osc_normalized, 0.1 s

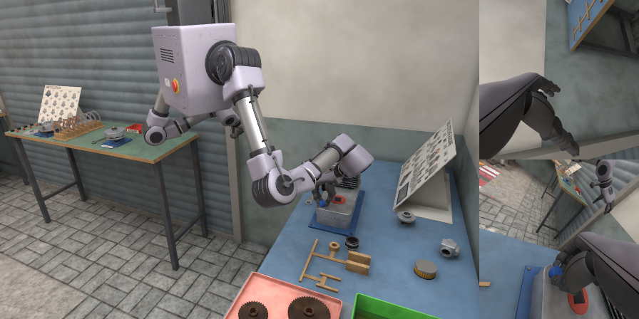R 308 -303 94, 1 2 -100, -15 99 2, 14, tips 13 31 124, 22 61 125, 5 59 126, -12 43 56, -28 40 51. L 345 281 170, 24 63 -74, -96 26 -9, 96, tips 15 12 123, 26 -105 124, 5 -106 125, -16 -106 122, -40 -102 103. Base. Camera -389 -987 707, 43 80 -42, 87 -50 -6

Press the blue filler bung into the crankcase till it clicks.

[0.000, 0.000, -0.012, 0.000, 0.000, 0.000, 0.99, 0.000, 0.000, 0.000, 0.000, 0.000, 0.000, 0.000, 0.000, 0.000, 0.000, 0.000, 0.000, 0.000, 0.000, 0.000, 0.000, 0.000, 0.000, 0.000, 0.000, 0.000, -1.00, 0.000, 0.000, 0.000, 0.000, 0.000, 0.000, 0.000, 0.000, 0.000, 0.000, 0.000, 0.000, 0.000, 0.000, 0.000, 0.000, 0.000, 0.000]
